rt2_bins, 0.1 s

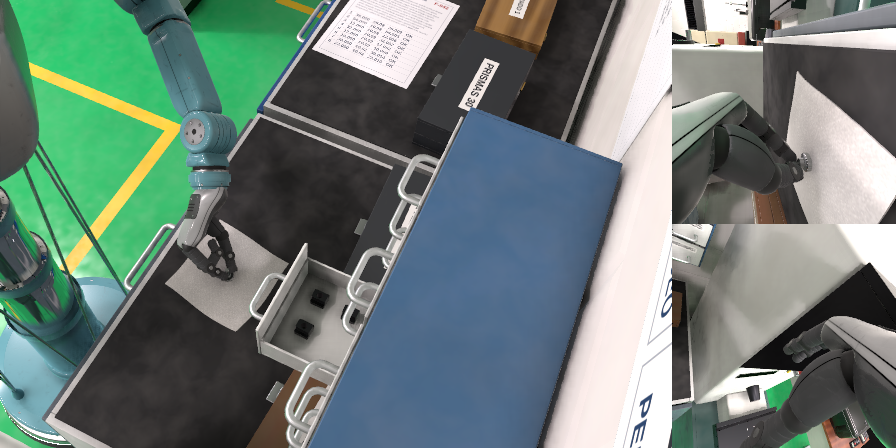R 343 48 521, 0 0 -100, 100 0 0, 96, tips 15 -12 123, 21 106 124, 4 106 125. L 303 393 25, 60 33 -73, -54 84 -7, 0, tips 15 -37 124, 16 -56 126, 6 -44 66. Camera 836 341 1035, -47 21 -86, 34 94 5

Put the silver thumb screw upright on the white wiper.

0 128 128 128 128 128 128 0 128 128 128 128 128 128 128 128 128 128 128 128 128 128 128 255 127 130 128 128 128 128 128 128 128
